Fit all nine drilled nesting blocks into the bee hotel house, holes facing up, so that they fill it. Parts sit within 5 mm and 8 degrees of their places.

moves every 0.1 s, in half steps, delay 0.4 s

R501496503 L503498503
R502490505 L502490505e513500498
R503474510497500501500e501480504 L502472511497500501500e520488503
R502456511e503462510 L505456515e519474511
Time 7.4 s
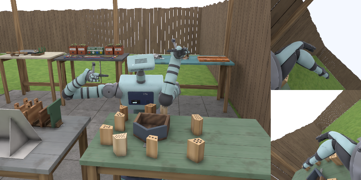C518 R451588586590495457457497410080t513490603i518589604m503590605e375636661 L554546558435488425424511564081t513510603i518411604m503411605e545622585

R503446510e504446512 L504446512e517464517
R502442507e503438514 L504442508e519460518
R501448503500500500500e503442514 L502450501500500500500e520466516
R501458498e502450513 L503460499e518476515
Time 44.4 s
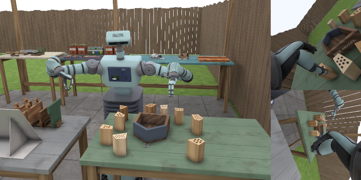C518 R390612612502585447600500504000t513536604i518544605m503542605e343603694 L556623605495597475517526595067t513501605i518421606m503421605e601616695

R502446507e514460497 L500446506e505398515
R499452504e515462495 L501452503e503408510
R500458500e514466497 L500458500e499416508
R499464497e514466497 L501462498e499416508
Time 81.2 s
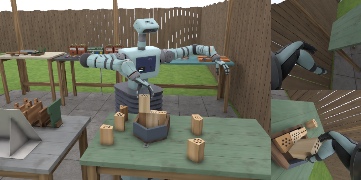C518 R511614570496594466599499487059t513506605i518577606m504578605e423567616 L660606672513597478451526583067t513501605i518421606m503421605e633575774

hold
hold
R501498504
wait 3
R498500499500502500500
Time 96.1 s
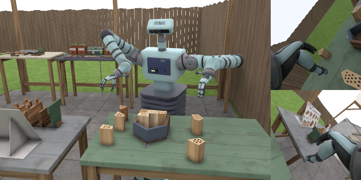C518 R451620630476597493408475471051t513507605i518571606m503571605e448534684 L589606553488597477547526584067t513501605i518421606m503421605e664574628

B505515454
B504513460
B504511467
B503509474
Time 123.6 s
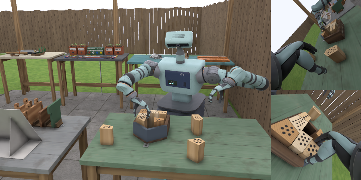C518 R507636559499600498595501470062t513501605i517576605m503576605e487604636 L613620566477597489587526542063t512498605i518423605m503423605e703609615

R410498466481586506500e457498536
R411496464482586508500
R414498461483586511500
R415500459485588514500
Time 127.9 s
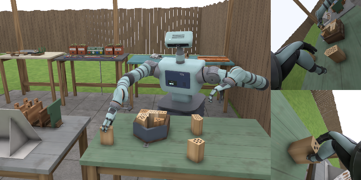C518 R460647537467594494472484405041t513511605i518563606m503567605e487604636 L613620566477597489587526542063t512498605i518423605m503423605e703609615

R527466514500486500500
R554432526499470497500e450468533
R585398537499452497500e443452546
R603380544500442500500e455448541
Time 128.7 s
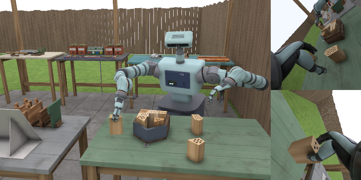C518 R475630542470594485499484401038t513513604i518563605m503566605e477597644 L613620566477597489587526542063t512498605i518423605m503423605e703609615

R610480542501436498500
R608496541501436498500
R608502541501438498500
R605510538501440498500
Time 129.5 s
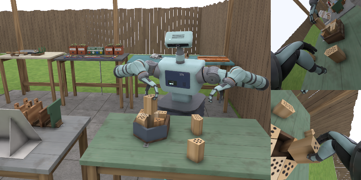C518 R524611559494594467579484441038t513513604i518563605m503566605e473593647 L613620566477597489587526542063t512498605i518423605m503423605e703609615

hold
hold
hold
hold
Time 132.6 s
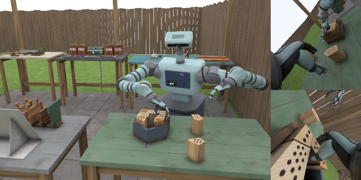C518 R537643563502594466592486464038t513513604i518563605m503565605e477615646 L613620566477597489587526542063t512498605i518423605m503423605e703609615

R499496504t500499500i500501500m500501500
R499494504t500499500i500502500m500502500
R499484502t500499500i500503500m500503500
R497468503t500498500i500503500m500503500e496478499
R491432514501504498500t500495500i500507500m500505500
R481400529504510495500t500496500m500503500
R458396557510520491500
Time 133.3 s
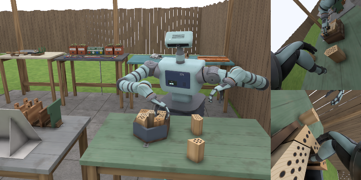C518 R537643563502594467592486464042t513511604i518564605m503567605e477615646 L613620566477597489587526542063t512498605i518423605m503423605e703609615

R435410585514528486500
R420442603516534480500
R417476608515536476500
R420500605513536475500
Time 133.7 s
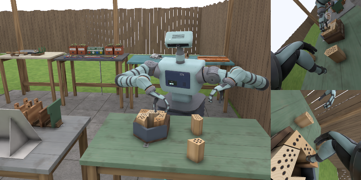C518 R535630565502595468591484460051t513507604i518570605m503571605e474606647 L613620566477597489587526542063t512498605i518423605m503423605e703609615

R428512595512532479500
R450514569509522486500
R471510539505512491500
R488504517
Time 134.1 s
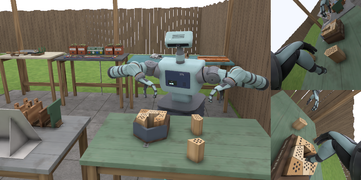C518 R519617586509597476575478438052t513507604i518572605m503571605e458598669 L613620566477597489587526542063t512498605i518423605m503423605e703609615

hold
hold
hold
hold
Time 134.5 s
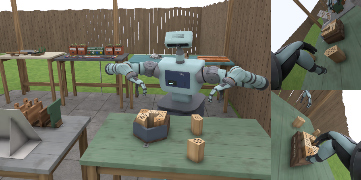C518 R508619601516596479560473425052t513507604i518572605m503571605e453597690 L613620566477597489587526542063t512498605i518423605m503423605e703609615

L497498503500502500500
L489500502500504500500e494500487
L479504505502508501500e488504479
L468506506504512501500e482504468
L459508507504514499500e476496460
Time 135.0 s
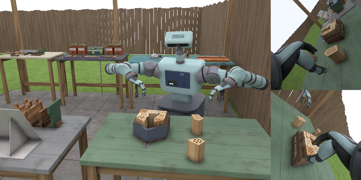C518 R507620602516596479560474424052t513507604i518572605m503571605e453597691 L613620566477597489587526542063t512498605i518423605m503423605e703609615

L452508508505516498500e474492454
L447510511505518498500e467488450
L447512511506520496500e467486450
L450510510505520493500e461478448
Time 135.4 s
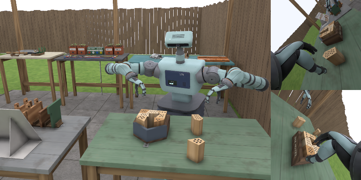C518 R507620602516597479560474424052t513507604i518572605m503571605e453597691 L608621567476597492589526537063t512498605i518423605m503423605e700610611

Re501496498 L455508507501518492500e462470452
L462508505500516489500e464464459
L470506502500512487500e466460464
L480504497500508489500e468462471
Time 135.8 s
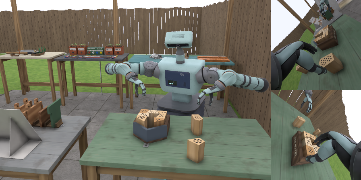C518 R507620601516597479560474424052t513507604i518572605m503571605e453597691 L597624569478598499594521525063t512498605i518423605m503423605e694607600

L488502493498506489500e478458479
L495500490498504489500e478460484
Re500498500 L500496487497500490500e484464490
L504494489499500491500e491466497
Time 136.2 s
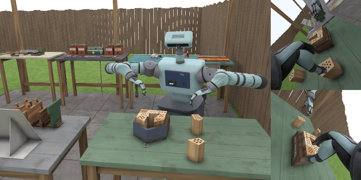C518 R507620601516597479560474424052t513507604i518572605m503571605e453596691 L589627569487599502598513514063t512498605i518423605m503423605e686598591

L507498492498498493500e491478497
L506496489498498495500e496486499
L506496494499498497500e494484500
L504496499
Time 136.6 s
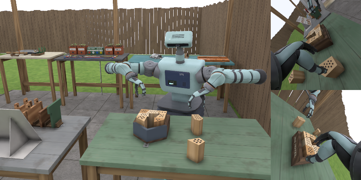C518 R507619601516596479560474424052t513507604i518572605m503571605e453596691 L587628566496600501599504511063t512498605i518423605m503423605e682589589

hold
hold
hold
hold
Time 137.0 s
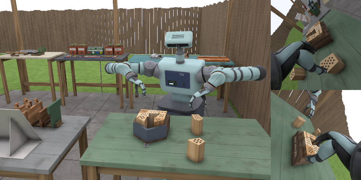C518 R507620602516597479560474424052t513507604i518572605m503571605e453596691 L588628564500600500599500512063t512498605i518423605m503423605e681584589

hold
L502498501
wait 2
Lt500501500i500499500m500499500
L501500503t500503500i500497500m500497500
L501504503
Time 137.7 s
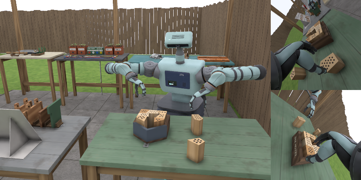C518 R507620602516596479560474424052t513507604i518572605m503571605e453596691 L589627564500600500599500512063t512498605i518423605m503423605e681584589

L501524503
L499544502
L499540502
L501528503
L501514503
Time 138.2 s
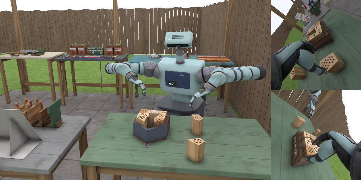C518 R507620602516596479560474424052t513507604i518572605m503571605e453596691 L589628564499600500599500512066t512500605i518421606m503421605e681584589

L501502503
hold
hold
L501502503t501495500i500504500m500505500
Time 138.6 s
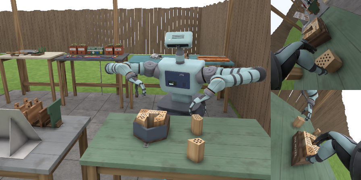C518 R507620601516597479560474424052t513507604i518572605m503571605e453596691 L589636564499600500599500512069t512501605i518420606m503420605e681587588

L501510503499500497500
L500518500i500504500m500505500
L500524500t500496500i500504500m500504500
L501520503t500498500i500501500m500501500
L501512503t500493500i500504500m500502500
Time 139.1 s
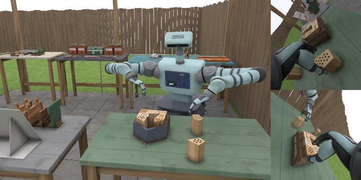C518 R507620602516596479560474424052t513507604i518572605m503571605e453596691 L589638564499600500599500512067t512500605i518421606m503421605e681587588

L501504503t500499500i500500499m500501500
Lt500495500i500504500m500503500
Lt500502500i500501500m500501500
hold
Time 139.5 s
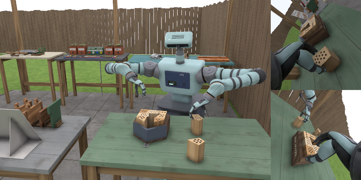C518 R507620601516596479560474424052t513507604i518572605m503571605e453596691 L589643564501600500599499512056t513495605i518426605m503426605e681589587

Lt500498500i500503500m500503500
Lt500496500i500505500m500505500
Li500505500m500505500
Lt500496500i500505500m500499500
Lt499500500i500501500m500501500
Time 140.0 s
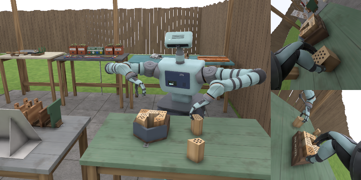C518 R507620602516596479560474424052t513507604i518572605m503571605e453596691 L589644564501600500599499512052t513493605i518429605m503428605e681589587

Lt500495500i500503500m500503500
Lt500489499i500506499m500505499
Lt501486498i500509499m500505499
L499496502
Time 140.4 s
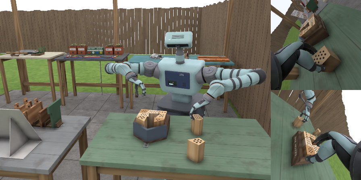C518 R507620602516596479560474424052t513507604i518572605m503571605e453596691 L589644564501600500599499512046t513490605i518433605m504430605e681589587

L489486500500502500500t501486498i500509499m500506499
L472468496500504500500
L438432488500508500500
L406398483499512502500
L387380478499514502500
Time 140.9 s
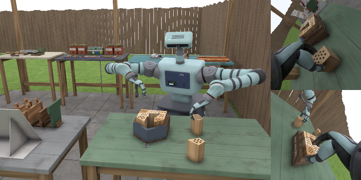C518 R507620601516596479560474424052t513507604i518572605m503571605e453596691 L588644564501600500599499512043t513489605i518434605m504432605e681589587

L380380478500514500500
L380398480498516499500
L380424480497516501500
L382460479499514502500
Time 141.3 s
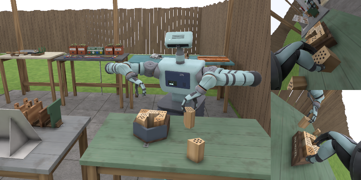C518 R507620601516597479560474424052t513507604i518572605m503571605e453596691 L573627560500600500600500505043t513489605i518434605m504432605e669590579

L383488477499514502500
L387508478497514503500e373506512
L399520481497512503500e379508523
L431518486497508501500
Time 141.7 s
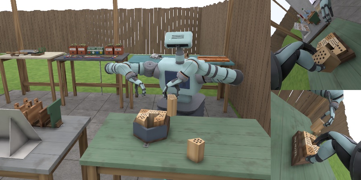C518 R507620601516597479560474424052t513507604i518572605m503571605e453596691 L549609556501600500600499494043t513489605i518434605m503432605e639586569

L464514493497504501500
L488508498
hold
hold
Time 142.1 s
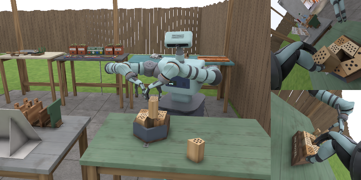C518 R507620601516596479560474424052t513507604i518572605m503571605e453596692 L522610551501600501598499482043t513489605i518434605m503432605e611586571

hold
L502496501
hold
L502498501500502500500
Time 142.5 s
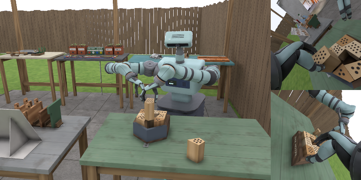C518 R507620602516596479560474424052t513507604i518572605m503571605e453596692 L518612550501600500598499481043t513489605i518434605m503432605e604587573

L502502501500504500500
L500510500
L500522500502502501500
L502532501
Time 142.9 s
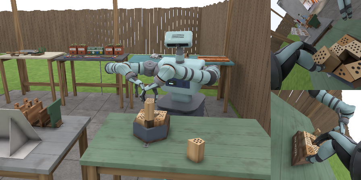C518 R507620602516596479560474424052t513507604i518572605m503571605e453596692 L518612550501600500598499481043t513489605i518434605m503432605e604587573

L503536503
L503538503
L503540503
L503540503
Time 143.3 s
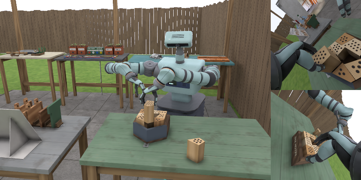C518 R507620602516596479560474424052t513507604i518572605m503571605e453596692 L518615549501600500598499479043t513489605i518434605m503432605e603589574

L504540501
L504538501
L501534503
L502526501
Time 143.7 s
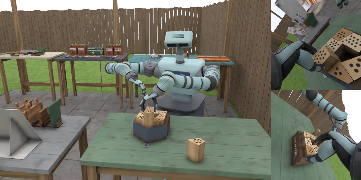C518 R507620602516596479560474424052t513507604i518572605m503571605e453596692 L518626549501600501598499479043t513489605i518434605m503432605e605594573

L504512501
L503504503
hold
hold
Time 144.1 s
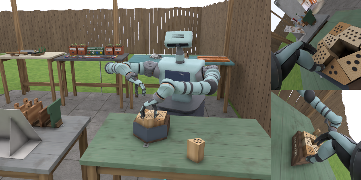C518 R507620602516596479560474424052t513507604i518572605m503571605e453596692 L518634549501600501598499479043t513489605i518434605m503432605e605600572

hold
hold
hold
L504494501
hold
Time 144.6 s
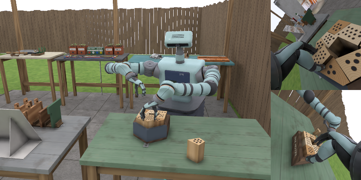C518 R507620602516596479560474424052t513507604i518572605m503571605e453596692 L518637549501600501598499479043t514489605i518434605m503432605e606601572

hold
L504496501
hold
Lt500489499i499507499m500504499
L503498503t500496500i500502500m500501500
Lt500501500i500499500m500499500
Lt500501500i500499500m500499500
Lt500502500i500498500m500498500
Lt500503500i500496500m500496500
L504494501t500508500i500490500m500491500
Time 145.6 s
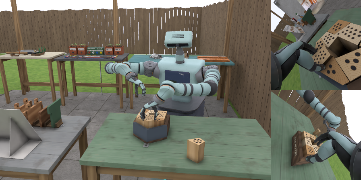C518 R507620602516596479560474424052t513507604i518572605m503571605e453596692 L518637549501600501598499479044t513490605i518433605m503432605e606602572

L504490501t500513500i500486500m500487500
L507484498500496500500t499511500m500490500
L521478484500478500500e520480490
L534476470500460500500
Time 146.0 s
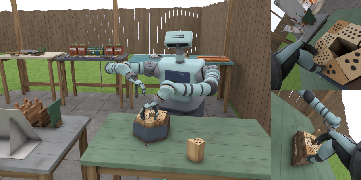C518 R507620602516596479560474424052t513507604i518572605m503571605e453596692 L518637549501600501598499479050t513492605i518430605m503428605e606601572

L550480454500444500500
L561488443500430500500
L563496442500424500500
L563498442500424500500
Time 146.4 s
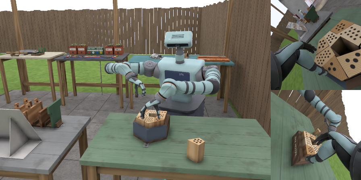C518 R507620602516596479560474424052t513507604i518572605m503571605e453596692 L521634546501600501600499490074t513504605i518417605m503417606e609599571

L564496440500424500500
L564496440498424499500
L561496441498424499500
L561496441500424500500
